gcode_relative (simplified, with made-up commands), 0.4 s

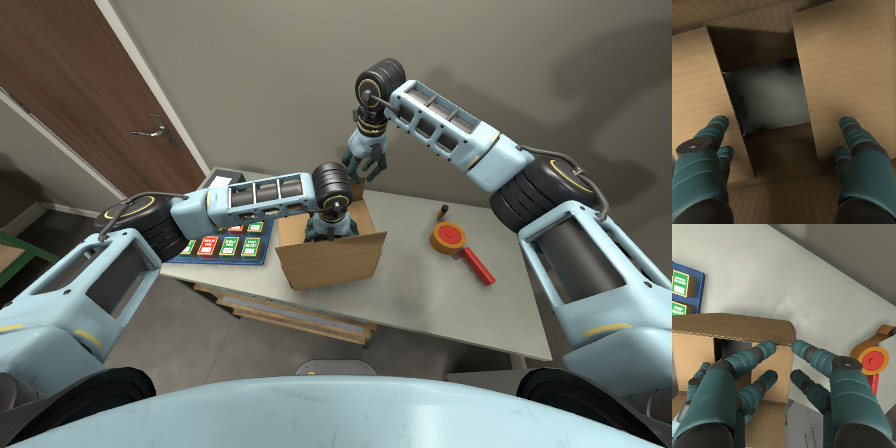R 569 -66 310, 9 5 -99, 30 -95 -2, 15, tips 18 -15 131, 19 16 132, -19 15 131, -19 -15 131. L 439 13 202, 13 2 -99, -3 -100 -3, 112, tips 19 66 131, 19 -66 131, -19 -66 131, -19 66 131. Base. Head 0 55. Camera 126 0 715, 57 0 -82, 0 -100 0

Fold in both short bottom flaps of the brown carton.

T1 G91 G1 X18.7 Y5.5 Z2.4 A-0.3 B0.1 C2.6 S14.7
T2 G91 G1 X0.2 Y0.7 Z-0.1
T2 M100 (middle) 0.0 1.8 0.6
